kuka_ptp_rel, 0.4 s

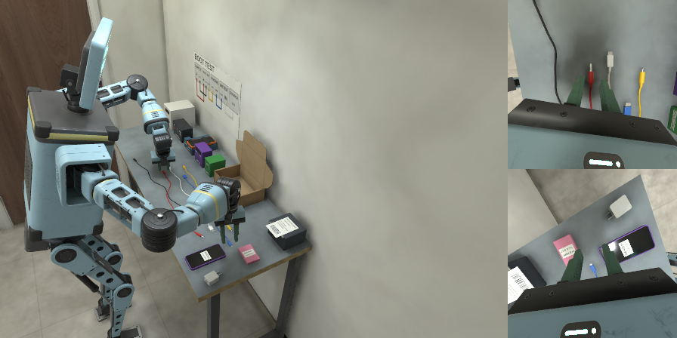R joints 96 74 -85 102 75 -95 134, 421 -501 966, -7 -26 -96, -96 27 0, 36. L joints 116 18 -124 112 82 -77 170, 395 143 891, 8 33 -94, 97 -24 0, 29. Torso joints 477. Base. Camera -29 -1261 1907, 47 67 -57, 85 -53 7

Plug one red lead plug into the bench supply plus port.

R: PTP_REL {A1 0.05, A2 0.02, A3 0.03, A4 0.05, A5 0.01, A6 -0.06, A7 0.02}
L: PTP_REL {A1 -1.57, A2 0.95, A3 1.07, A4 -0.06, A5 -1.42, A6 -1.17, A7 -0.17}
